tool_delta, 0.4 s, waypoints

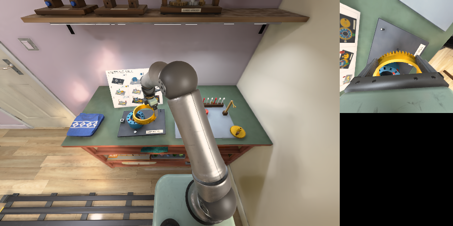R -122 585 524, 0 100 0, 54 0 -84, 106. Base. Head 0 50. Camera 725, 0 77 64, 100 0 0

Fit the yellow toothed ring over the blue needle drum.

R442447522500499502486
